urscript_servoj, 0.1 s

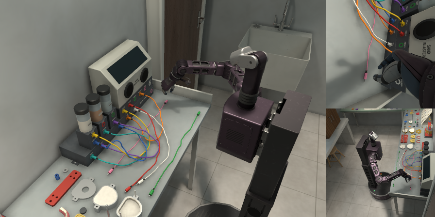R joints 73 58 -70 100 70 -70 -26, 544 -256 117, 20 -43 -88, 52 81 -27, 10, tips 13 24 105, 13 56 106, 6 36 62, -9 34 55, -18 33 50. Torso joints 663. Base. Camera -119 849 1012, 42 -66 -62, -84 -54 0
servoj([1.2804, 1.0103, -1.2282, 1.7509, 1.2235, -1.2162, -0.4530])
rq_move(225)
set_thumb([0.013, 0.024, 0.105])
set_index([0.013, 0.056, 0.106])
set_middle([0.006, 0.036, 0.062])
set_ring([-0.009, 0.034, 0.055])
set_little([-0.018, 0.033, 0.050])
set_torso([0.663])
set_base([0.000, 0.000, 0.0000])

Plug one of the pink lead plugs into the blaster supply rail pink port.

servoj([1.3627, 0.9541, -1.4351, 1.7450, 1.0554, -1.2279, -0.0911])
rq_move(224)
set_index([0.013, 0.055, 0.106])
set_little([-0.017, 0.032, 0.050])
set_torso([0.661])
